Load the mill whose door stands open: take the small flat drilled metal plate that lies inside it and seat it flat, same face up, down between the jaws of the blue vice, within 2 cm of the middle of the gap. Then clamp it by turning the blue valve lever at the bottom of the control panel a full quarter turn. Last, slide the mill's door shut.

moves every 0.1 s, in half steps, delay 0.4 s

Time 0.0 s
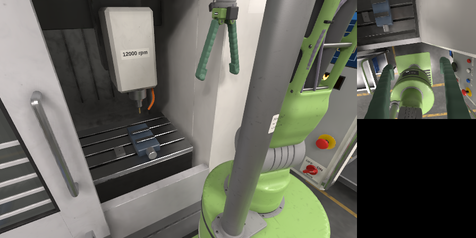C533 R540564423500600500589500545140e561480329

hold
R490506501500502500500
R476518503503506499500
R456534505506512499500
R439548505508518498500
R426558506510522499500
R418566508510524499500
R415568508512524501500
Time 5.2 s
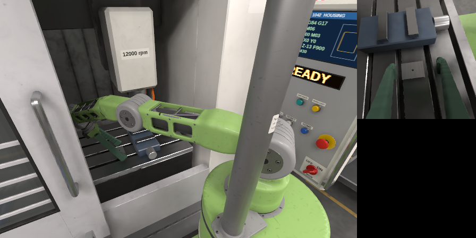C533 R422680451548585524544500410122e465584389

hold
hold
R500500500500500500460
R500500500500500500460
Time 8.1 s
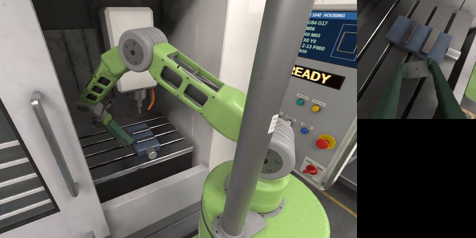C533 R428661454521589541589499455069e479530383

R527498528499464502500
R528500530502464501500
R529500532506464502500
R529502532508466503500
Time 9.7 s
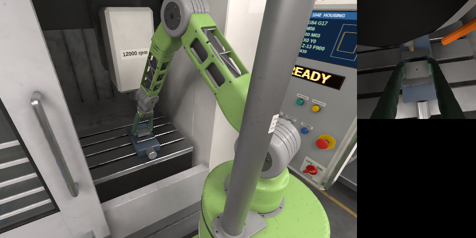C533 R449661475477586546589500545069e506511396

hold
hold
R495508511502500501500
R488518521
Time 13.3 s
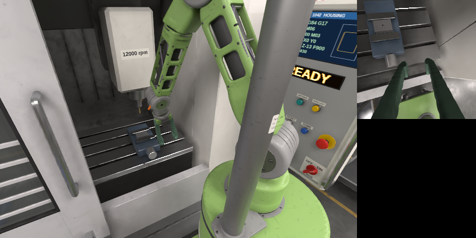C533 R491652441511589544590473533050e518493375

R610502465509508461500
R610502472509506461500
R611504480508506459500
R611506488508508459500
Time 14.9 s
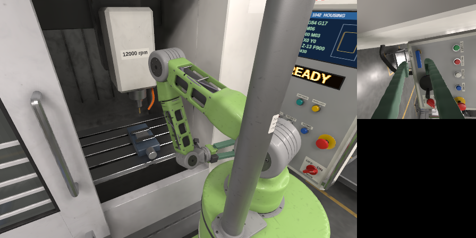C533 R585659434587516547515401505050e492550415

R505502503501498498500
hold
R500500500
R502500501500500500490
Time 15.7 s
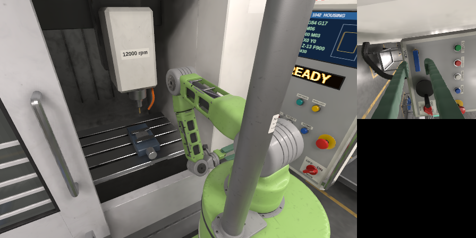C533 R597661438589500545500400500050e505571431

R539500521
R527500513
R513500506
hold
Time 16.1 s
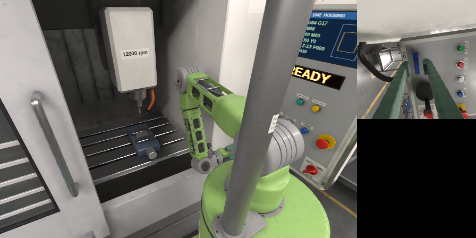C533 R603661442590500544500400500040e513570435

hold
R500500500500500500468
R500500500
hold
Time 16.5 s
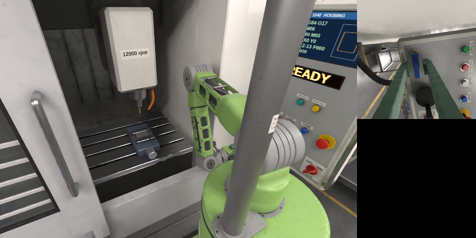C533 R608661444590500544500400500040e522570439

hold
hold
hold
hold
hold
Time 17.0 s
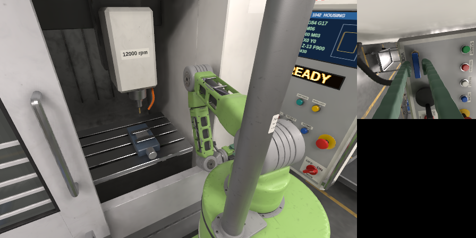C533 R608661444590500545500400500030e523570439

hold
hold
hold
hold
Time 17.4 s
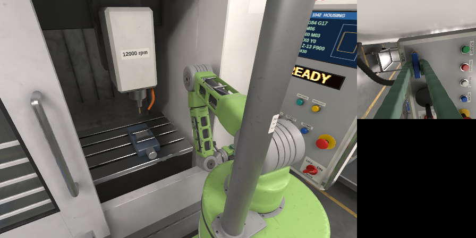C533 R608661444590500545500400500017e523570439

R500498500495500497500
R500496500487500494500
R499494502479500488500
R499492502474500485500
R499490502469500485500
R498490503466500482500
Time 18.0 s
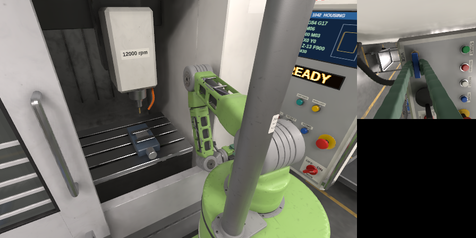C533 R608661444590500545500400501016e523570439

R498490503464500481500
R498490503464500481500
R497490505466500482500
R497490505466498482500
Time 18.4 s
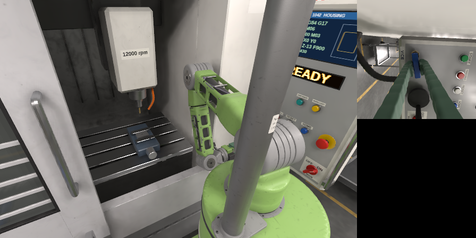C533 R608659444590500544491402520016e523568438

R497490505466498482500
R496492507466498482500
R496492507466500482500
R496492507466500482500
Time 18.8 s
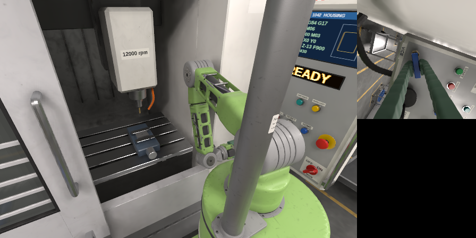C533 R608657445590501544479413544016e523565438

R494494508467498481500
R494494508467498481500
R494494508466498482500
R494494508464500481500
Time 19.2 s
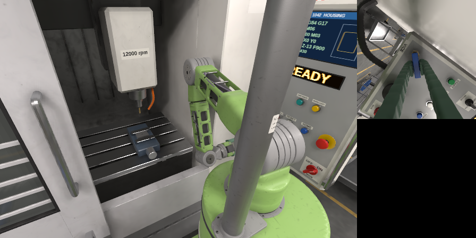C533 R607655446590501544469430564016e523562437

R494496508466500482500
R493496510466500482500
R493498510466498482500
R493498510466498482500
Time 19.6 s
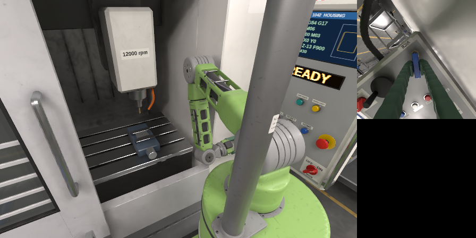C533 R606653448590500544461452579016e522561437

R494498508469498485500
R494500508473498487500
R496500507479498488500
R497500505486498493500
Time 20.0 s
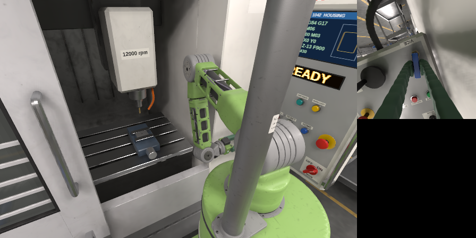C533 R605652450590500544457479588016e522559436

hold
hold
R498500503495500497513
hold
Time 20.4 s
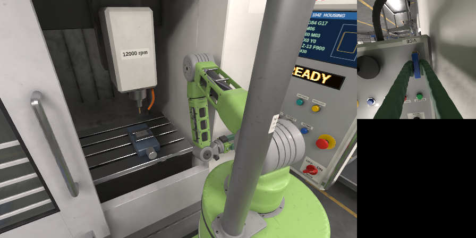C533 R604652452590500544456501590016e522558436

hold
hold
hold
hold
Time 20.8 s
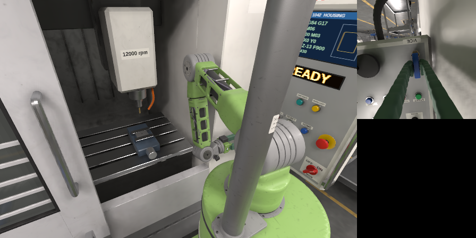C533 R604652452590500544456503590016e522558436

R498500496498500499515
R485500490
R468500479
R447498465501502503500
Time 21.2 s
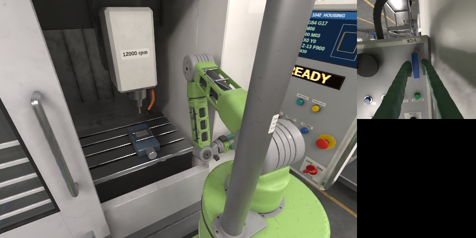C533 R604652452589500545455505589029e522558436

R431494452501504506516
R423486442504508512500
R422478434508512517500
R425472429509516523500
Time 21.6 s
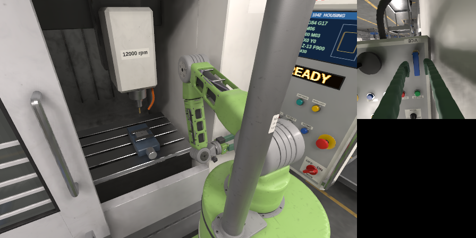C533 R599652449589500545455505589044e517559434

R426470427508520527500
R428468428508522527500
R429468426508522527500
R426468427508522527500
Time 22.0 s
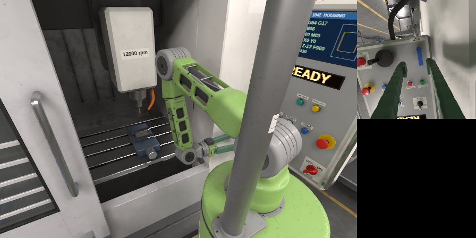C533 R583649436591507540460498591060e497550420

R425466429510522528500
R424466430510522528500
R423468432508522527500
R421468435508522527500
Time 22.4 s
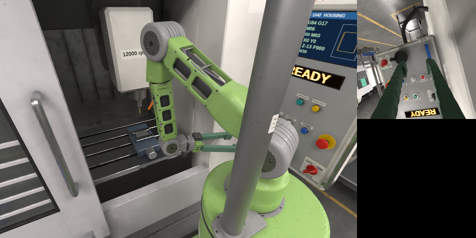C533 R566642421593524530474484595060e490528398

R419466437508520527500
R418466439507520526500
R416466439507522526500
R412466444508522527500
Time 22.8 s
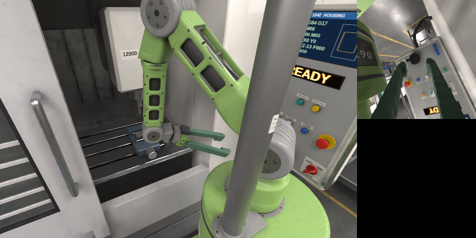C533 R549635406589541520491473596060e495509379

R411466446508520527500
R412464449507520526500
R408464451507520526500
R408464454507520526500
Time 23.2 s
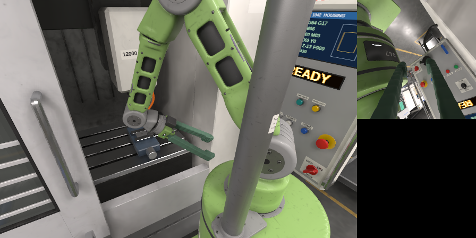C533 R531627393581557512510467594060e505496365

R408466454507520526500
R406466454507520526500
R405464456508520527500
R406464457508520527500
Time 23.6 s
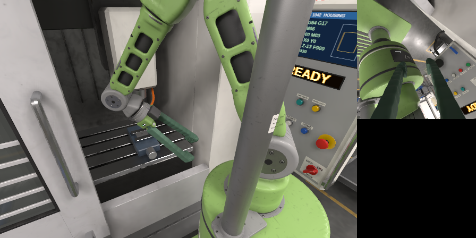C533 R511620382569572507528465589060e515489356

R406464457507518526500
R405466456507518526500
R405466456508518527500
R407464455508518527500
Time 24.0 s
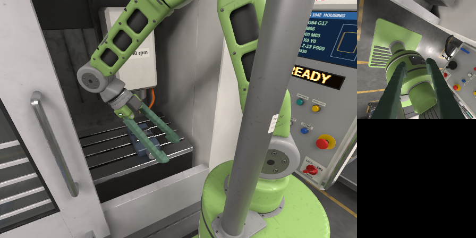C533 R491612372554584504547466582060e521486351

R406464457507518529500
R406464457506518528500
R406464457507518526500
R406466457508518527500
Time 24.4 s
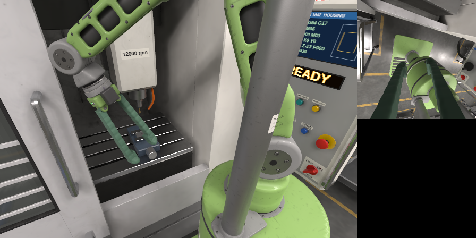C533 R470604363538592504562471572060e524485347

R406466457508516527500
R406464457507516529500
R409464456507516529500
R416468461507516526500
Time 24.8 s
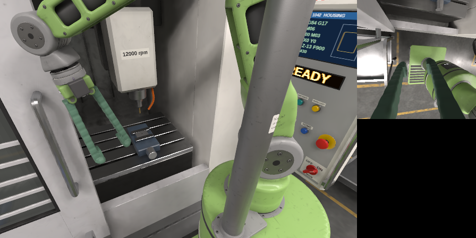C533 R450596354520598507576480562060e524485344

R427472466504514522500
R444480475503510517500
R463486483504506512500
R482494491
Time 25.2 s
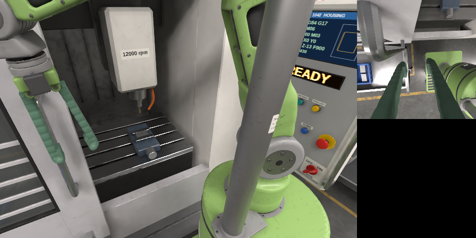C533 R430589344502599512586492551060e522485340

hold
hold
hold
R494502513499500502486
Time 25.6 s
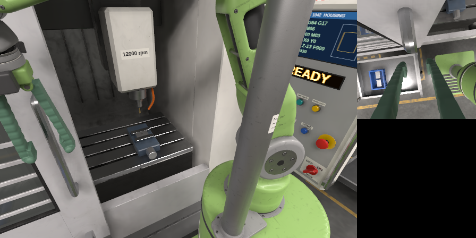C533 R419585339493598516590499544060e519487337

R487504527
R481508540
R478510543
R482510538
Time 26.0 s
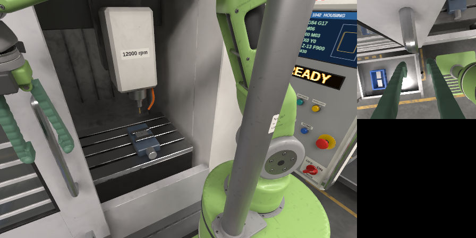C533 R419585340492598516590500544060e519487337

R488506528
R494502513
R498500503
hold
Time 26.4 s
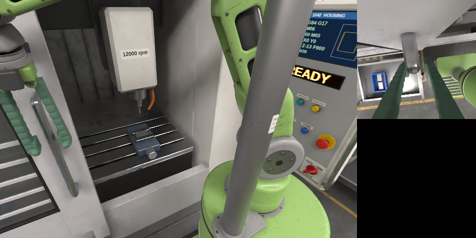C533 R415587348492599515590500544046e516488339

R500500500500500500464
hold
hold
hold
hold
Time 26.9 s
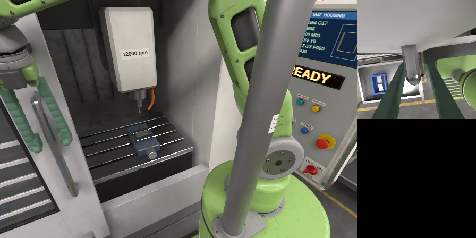C533 R413587351492599515590500544046e515488340

hold
hold
hold
hold
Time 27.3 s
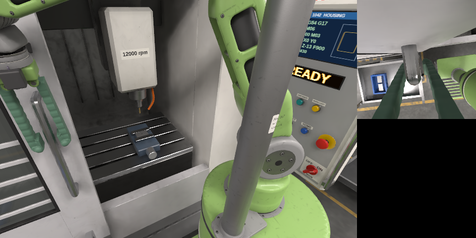C533 R413587351492599515590500544034e515488340

hold
hold
hold
R509500504
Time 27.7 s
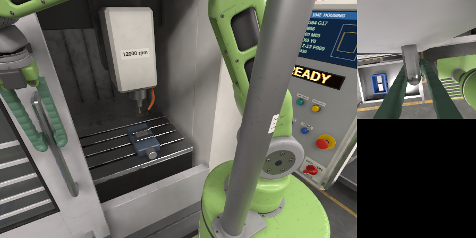C533 R413587351492599515590500544021e515488340

R518500509
R538500518
R561500531
R586500545
R600500552
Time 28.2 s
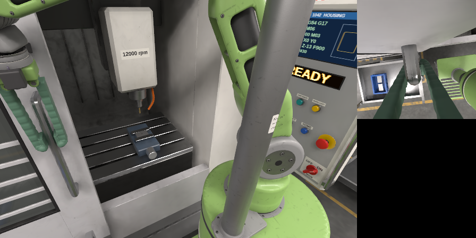C533 R413587351492599515590500544021e515488340

R609500556
R613500558
R616500560
R618500561
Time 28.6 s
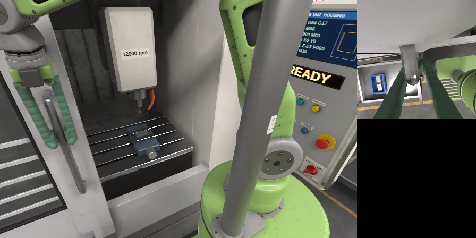C533 R421587355490598515589502545021e524485342

R616500560
R614500559
R614500559
R614500559
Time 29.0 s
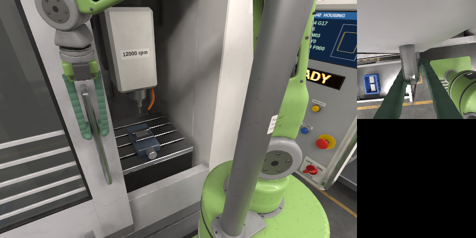C533 R441587365489598514589503545021e543480343

R616500560
R614500559
R614500559
R613500558
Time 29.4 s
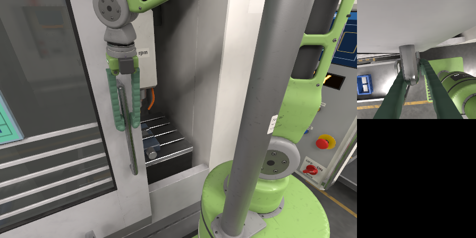C533 R465587377490598514589503545021e566479339

R613500558
R613500561
R613500561
R613500561
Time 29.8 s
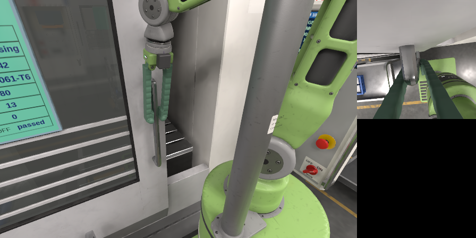C533 R484587386490599514589503545021e576481332

R612502560
R610502559
R602502553504502493500
R592502549
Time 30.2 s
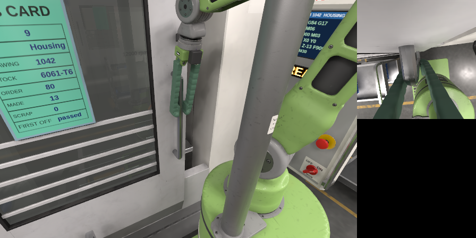C533 R506587397489599513589504546021e580484318

R576502541
R562502534
R551502529
R546502525
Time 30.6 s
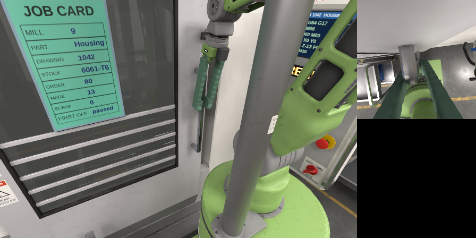C533 R528587408489598514589504546021e569485308

R542502523
R537502520
R524502514
hold
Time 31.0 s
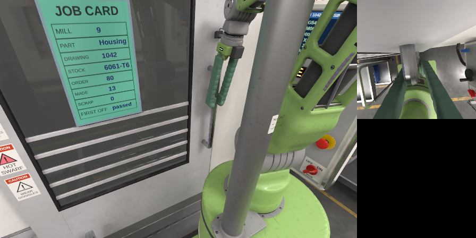C533 R538587413490598514589503546021e564484309

hold
R513502509502502497515
hold
hold
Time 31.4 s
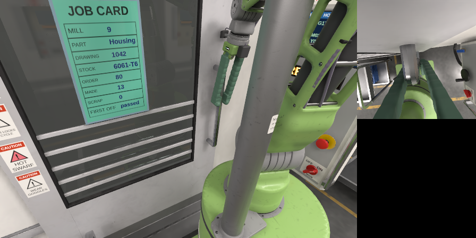C533 R543587416491598514589502545021e561484310

hold
hold
R505502503501500498500
R503500495501500498534
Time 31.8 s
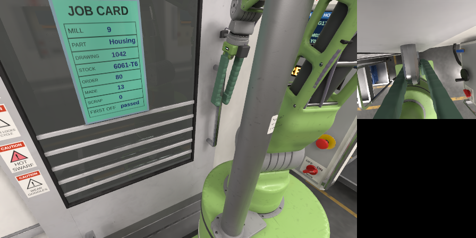C533 R543587416491598515589501545021e561484310

R508498481
R513494463498500499540
R519490446
R527488434
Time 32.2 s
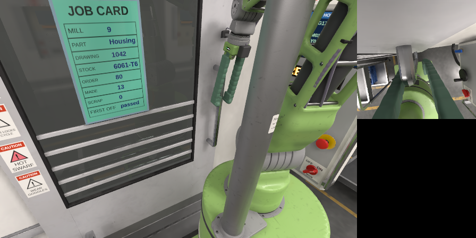C533 R545587416492598515589501545036e561484310

R534486427497500498500
R534486427
R532488437495500497500
R526492450
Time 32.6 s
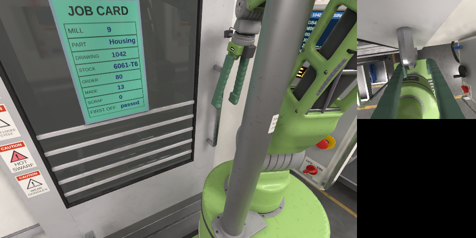C533 R547586409492599515589500545066e561487302

R518494466
R511496481
hold
hold
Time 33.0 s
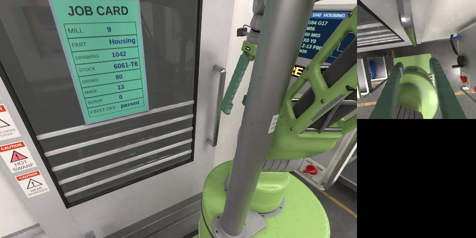C533 R554583394493599515589500545080e555495286

R500500500
hold
hold
hold
